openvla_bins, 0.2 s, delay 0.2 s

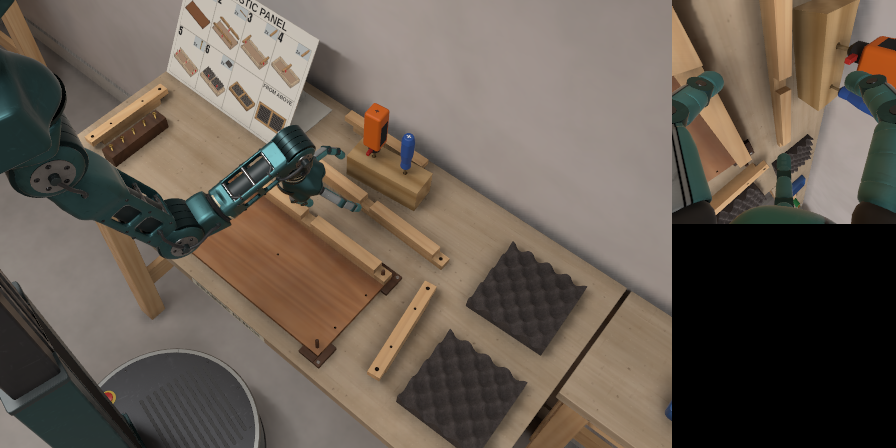R -4 -78 1518, 56 15 81, 79 -41 -47, 128, tips 0 -72 153, 63 36 152, -63 36 153. Base. Camera 1351, 0 -55 -84

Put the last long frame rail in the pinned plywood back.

131 131 124 105 123 89 221 128 128 128 128 128 128 128 128 128 128 128 128
